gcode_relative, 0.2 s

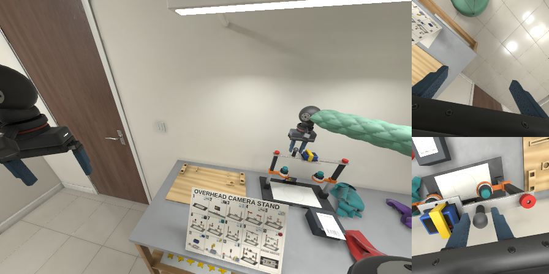R 599 -690 349, 1 -1 -100, 50 87 -1, 38. L 499 252 539, 0 0 -100, 0 100 0, 110. Base. Camera 147 -29 796, 83 -25 -50, -29 -96 0

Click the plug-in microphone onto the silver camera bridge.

T1 G91 G1 X0.2 Y0.0 Z21.8
